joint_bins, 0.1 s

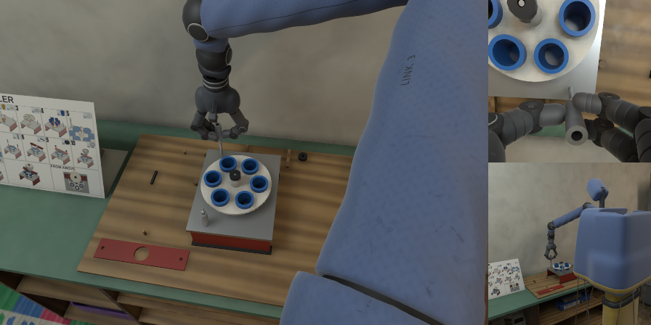R joints 107 25 -122 100 -62 13 79, 779 -96 196, -1 4 -100, 11 99 4, 3, tips 0 -15 158, 15 12 160, -15 11 160. Torso joints 836. Camera 141 -215 907, 61 6 -79, 4 -100 -4

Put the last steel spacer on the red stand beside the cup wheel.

127 128 128 128 128 128 128 0 128 128 128 128 128 128 128 128 128 128
